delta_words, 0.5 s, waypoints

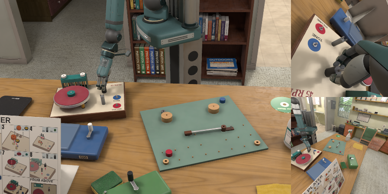R -253 843 1327, -20 98 7, -32 0 -95, 16, tips 15 30 124, 23 62 125, 6 60 125. Base. Camera 924, -4 57 82, 100 6 0

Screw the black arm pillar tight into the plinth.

R left 1 tipnear 3 cw 9 tipright 6 close 15t502522493i499490497m499488495 B500500500
